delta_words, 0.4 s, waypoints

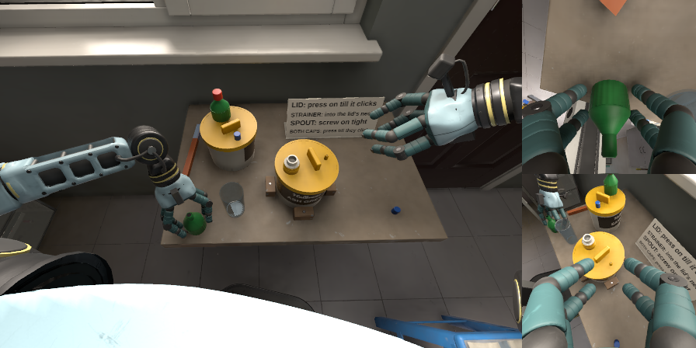R 215 320 289, -63 71 32, 46 0 89, 35, tips 19 -25 131, 19 26 131, -19 26 131, -19 -26 131. L -169 556 203, 25 88 -40, 84 0 54, 53, tips 19 35 131, 19 -34 131, -19 -34 131, -19 34 131. Base. Camera 580, 0 85 52, 100 0 0

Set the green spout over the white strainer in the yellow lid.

R tipright 1 close 8t500506500i500494500m500494500r500506500 L down 1 near 1 tipaway 0 close 6t500495500i500505500m500505500r500495500 B500500500
